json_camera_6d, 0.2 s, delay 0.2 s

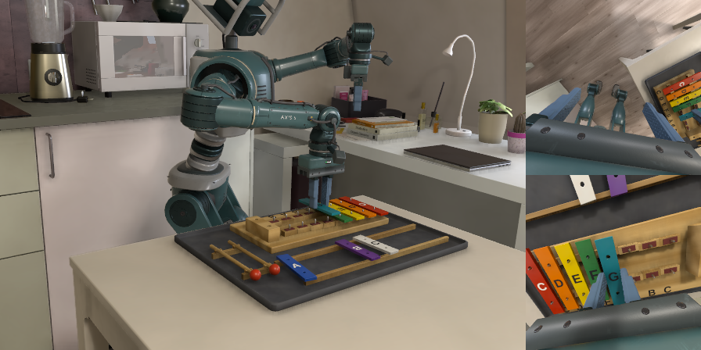R 139 67 1363, -3 97 25, -83 12 -55, 26. L 285 -214 1677, -2 97 26, -14 25 -96, 110. Base. Camera 1334, 2 -97 -26
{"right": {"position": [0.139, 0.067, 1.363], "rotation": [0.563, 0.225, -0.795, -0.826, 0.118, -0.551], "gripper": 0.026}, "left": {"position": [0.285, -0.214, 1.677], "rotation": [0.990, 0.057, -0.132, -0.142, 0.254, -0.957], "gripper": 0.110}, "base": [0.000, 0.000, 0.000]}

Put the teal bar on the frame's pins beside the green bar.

{"right": {"position": [0.139, 0.075, 1.366], "rotation": [0.563, 0.227, -0.795, -0.826, 0.120, -0.551], "gripper": 0.018}, "left": {"position": [0.284, -0.214, 1.677], "rotation": [0.990, 0.057, -0.132, -0.142, 0.253, -0.957], "gripper": 0.110}, "base": [0.000, 0.000, 0.000]}
